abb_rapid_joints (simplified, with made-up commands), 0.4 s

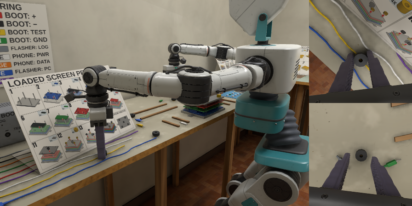R joints 95 18 -87 67 93 -96 -100, 558 -106 54, -1 0 -100, 51 86 0, 47. L joints 94 81 -91 72 -90 92 38, 412 612 14, 0 0 -100, 74 -68 0, 29. Torso joints 282. Base. Camera -136 1072 390, 56 -78 -28, -82 -58 -1
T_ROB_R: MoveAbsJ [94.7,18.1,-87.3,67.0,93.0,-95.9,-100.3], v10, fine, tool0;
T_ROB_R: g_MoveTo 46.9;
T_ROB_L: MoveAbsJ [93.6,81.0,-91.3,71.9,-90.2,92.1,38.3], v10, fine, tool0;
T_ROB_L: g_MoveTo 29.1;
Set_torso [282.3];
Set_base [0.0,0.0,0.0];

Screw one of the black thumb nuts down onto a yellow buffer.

T_ROB_R: MoveAbsJ [94.3,18.1,-87.2,67.5,92.4,-95.6,-105.5], v10, fine, tool0;
T_ROB_L: MoveAbsJ [94.7,80.9,-90.5,72.3,-90.7,94.0,38.8], v30, fine, tool0;
T_ROB_L: g_MoveTo 23.1;
